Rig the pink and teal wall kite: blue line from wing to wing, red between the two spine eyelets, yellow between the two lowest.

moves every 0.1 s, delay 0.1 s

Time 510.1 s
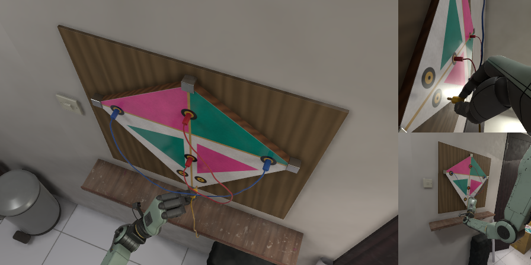C559 R496760358594496533496400498000t523544648i523570650m508554576r487551567e415763261

hold
hold
Rt503522491
hold
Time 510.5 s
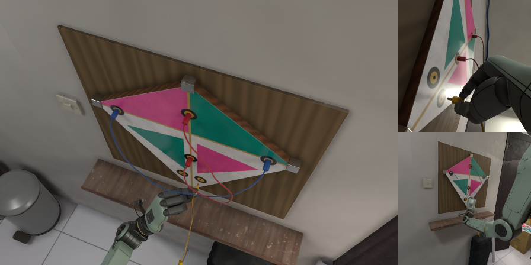C559 R496760360594496532496400498000t523544648i523570650m508554576r487551567e416762263

hold
hold
hold
hold
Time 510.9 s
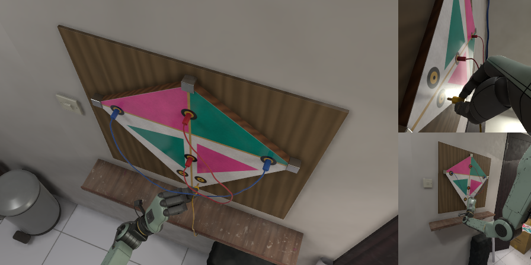C559 R496760360594496533496400498000t522544648i523570650m508554576r487551567e416762263

hold
hold
hold
hold
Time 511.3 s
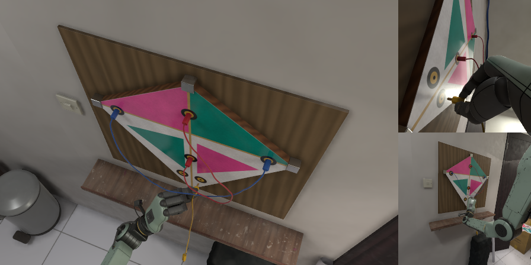C559 R496760360594496533496400498000t522544648i523570650m508554576r487551567e416762263

hold
hold
hold
hold
